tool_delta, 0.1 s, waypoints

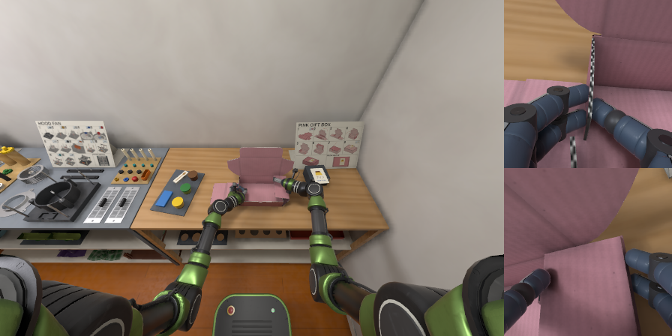R 167 754 587, -22 64 73, 94 33 -1, 64, tips 0 -41 145, 12 39 147, -12 41 147. L -76 790 561, 3 47 88, 100 -1 -4, 0, tips 0 8 144, 12 -6 147, -12 -6 145. Base. Head 0 48. Camera 838, 0 74 67, 100 0 0

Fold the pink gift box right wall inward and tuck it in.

R494485505501498501483t500502500i500499500m500493500 L490500504500501500500t500474484i500523487m500521489 B500500500 E501500
